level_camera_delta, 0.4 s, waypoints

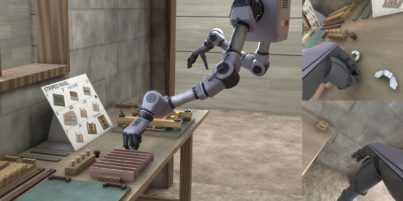R 288 360 2781, 0 100 0, -89 0 46, 96, tips 15 -12 123, 26 105 124, 5 106 125, -16 106 122, -40 102 103. L -75 581 1813, 0 100 0, 78 -1 63, 10, tips 15 -31 125, 21 -56 126, 5 -56 125, -11 -40 64, -27 -37 57. Base. Camera 597, 0 20 98, 100 -1 0

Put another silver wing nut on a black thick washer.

R500500500t500500500i500500500r500500500 L500423502500503501490t502482495i499508497m500508497r500500495l500500497 B500500500
